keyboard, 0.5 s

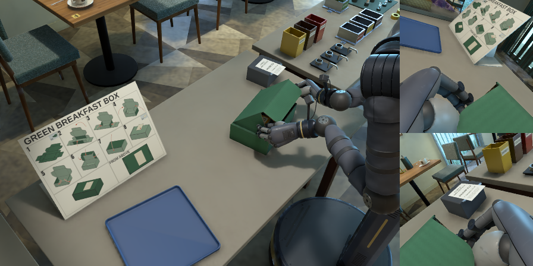R 353 951 1133, -82 52 22, 25 -2 97, 2, tips 19 35 125, 25 53 126, 5 52 124, -10 43 56, -22 42 51. L 221 949 936, -53 51 68, 80 3 60, 0, tips 17 -38 124, 23 -52 124, 5 -50 124, -10 -43 55, -22 -42 50. Base. Camera 1071, 0 72 69, 100 0 0

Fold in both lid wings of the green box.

R> z15 thumb -2 -5 0 index -2 7 0 middle 1 8 1 ring 0 -2 6 little 0 -2 5 L> thumb 1 5 2 index 0 -2 1 middle 1 -4 2
